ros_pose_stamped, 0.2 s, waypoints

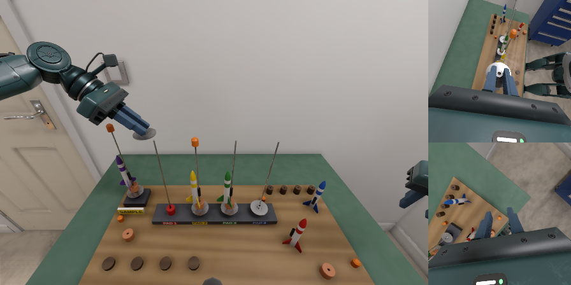R 349 -466 231, 20 -16 -97, -64 -76 0, 33. L 495 177 360, 0 -70 -71, -100 0 0, 15. Base. Head 0 35. Camera 117 -1 577, 82 -1 -57, -1 -100 0
right_pose: {position: {x: 0.3494, y: -0.4655, z: 0.2315}, orientation: {x: 0.931, y: -0.340, z: 0.123, w: 0.043}}
right_gripper: {position: 0.0329}
left_pose: {position: {x: 0.4947, y: 0.1765, z: 0.3598}, orientation: {x: 0.654, y: -0.654, z: 0.268, w: 0.269}}
left_gripper: {position: 0.0147}
base: {forward: 0.0000, left: 0.0000, turn_left: 0.000}
head: {pan: -0.008, tilt: 0.611}

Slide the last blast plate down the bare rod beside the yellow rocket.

right_pose: {position: {x: 0.3494, y: -0.4656, z: 0.2314}, orientation: {x: 0.931, y: -0.340, z: 0.123, w: 0.043}}
left_pose: {position: {x: 0.4828, y: 0.1593, z: 0.3587}, orientation: {x: 0.654, y: -0.654, z: 0.268, w: 0.270}}
left_gripper: {position: 0.0004}
base: {forward: -0.0001, left: 0.0001, turn_left: 0.000}
